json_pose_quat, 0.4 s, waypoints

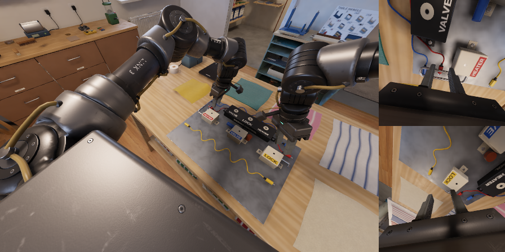R 476 -128 150, -14 -33 -93, 80 52 -30, 42. L 645 192 65, 1 8 -100, -98 21 0, 32. Base. Camera 113 39 561, 51 32 -80, 53 -85 0
{"right": {"position": [0.476, -0.128, 0.150], "rotation": [0.013, 0.457, 0.871, -0.182], "gripper": 0.042}, "left": {"position": [0.645, 0.192, 0.065], "rotation": [0.029, -0.626, 0.779, 0.025], "gripper": 0.032}, "base": [0.000, 0.000, 0.000]}

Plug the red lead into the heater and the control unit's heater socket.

{"right": {"position": [0.506, -0.157, 0.140], "rotation": [0.109, 0.751, 0.621, -0.196], "gripper": 0.032}, "left": {"position": [0.645, 0.192, 0.061], "rotation": [0.029, -0.626, 0.779, 0.026]}}
